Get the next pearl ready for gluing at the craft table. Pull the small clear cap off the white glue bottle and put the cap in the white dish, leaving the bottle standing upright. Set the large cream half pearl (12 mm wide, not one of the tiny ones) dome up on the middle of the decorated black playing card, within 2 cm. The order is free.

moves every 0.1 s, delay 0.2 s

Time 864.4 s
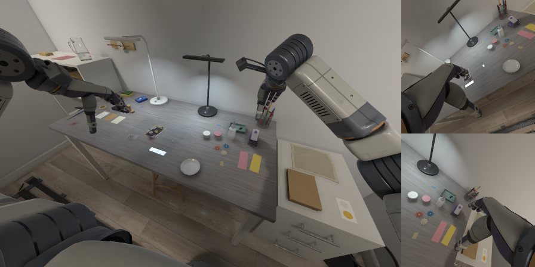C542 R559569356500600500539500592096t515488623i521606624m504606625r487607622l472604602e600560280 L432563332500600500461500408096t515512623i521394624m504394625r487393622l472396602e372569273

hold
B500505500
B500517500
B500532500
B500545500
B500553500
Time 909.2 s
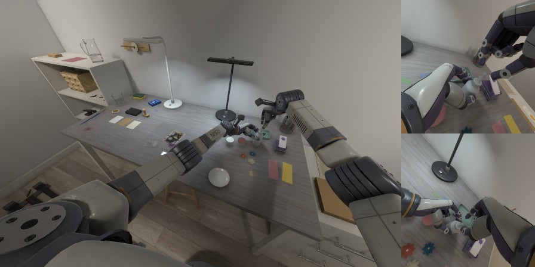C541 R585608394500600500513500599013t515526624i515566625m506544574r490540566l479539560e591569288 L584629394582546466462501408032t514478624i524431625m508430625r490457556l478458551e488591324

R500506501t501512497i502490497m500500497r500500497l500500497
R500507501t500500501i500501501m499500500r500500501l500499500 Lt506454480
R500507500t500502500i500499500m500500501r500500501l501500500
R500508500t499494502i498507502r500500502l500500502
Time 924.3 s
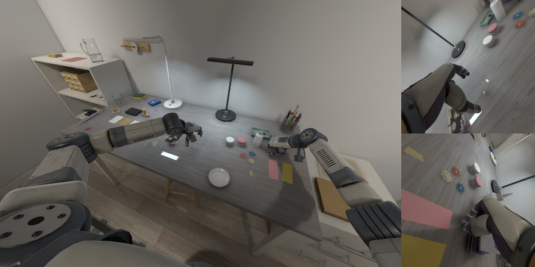C541 R601642374516596522418500558000t515537625i516558625m507544565r490541558l479541553e606589272 L491627384497598518433512427085t516504624i524403626m506403625r490460566l478461560e402579320

R500500500
R501498500
R500495500
R500488500
R497482498500501500500r500501499
R485481490500507500500t500502499
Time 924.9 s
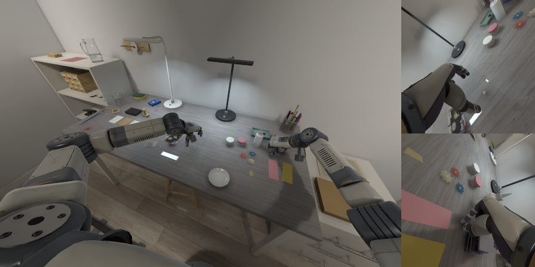C541 R601642374516596522419500558000t515540624i516555625m507545564r490542558l478541553e606590271 L492628384497598518432512427085t516504624i524403626m506403625r490460566l478461560e402580321

R470485481500512500500t500503499
R468493479500513500500t499501501i500500501m500499510r500498508l500498507
R482497488
R494500497i500498501
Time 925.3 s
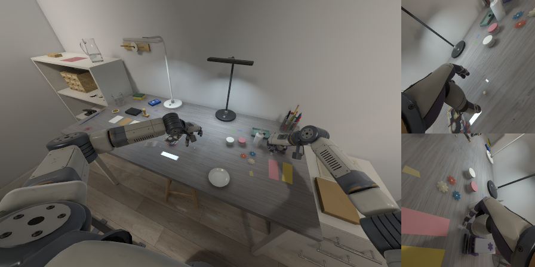C541 R595635369518596521424500565000t516542623i517554624m507545564r490542558l479541553e611591265 L492628384498598518432512427085t516504624i524403626m506403625r490460566l478461560e402580320

Ri500496500 L500501501
Rt500503499i500497499
Rt500509497i501493497m500500498r500500498l501501498
Rt501509497m500500497l501500498
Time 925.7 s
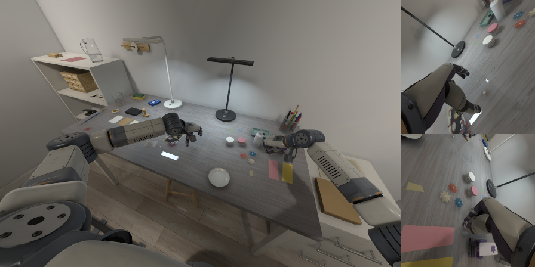C541 R590634366520596520429500570000t515541625i516554626m507544574r490540566l478539559e613593262 L492628384497598518433512427085t516504624i524403626m506403625r490460566l478461560e402580321

Rt500499500i499505501r500500498l501500498
Rt500479503i499520503m499500500
Rt498463503i497539501m500500502r500500501l500500501
Rt501457500i498541498m500500502r500500502
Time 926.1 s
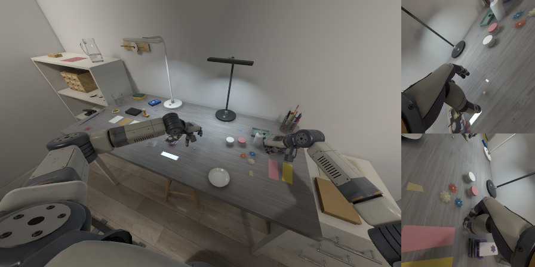C541 R590633367519596520428500569000t515543624i516555626m507544571r490540564l479539558e613592263 L491627384497598518433512427085t516504624i524403626m506403625r490460566l478461560e402579320

Rt501468497i500531496m500500502l500500502
Rt501477495i501517496r500500502
Rt500487497r500500501
Ri501503499
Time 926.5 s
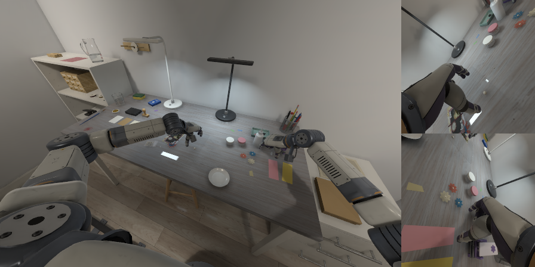C541 R590633367519596520428500569055t515501626i514598626m506544573r490540565l479539559e613592263 L491627384497598518433512427085t516504624i524403626m506403625r490460566l478461560e402579320

hold
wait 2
R501501500t500510502i500484501
R502501501501499501500t500512502i500482498
R504502502501497501500t500514501i500484495
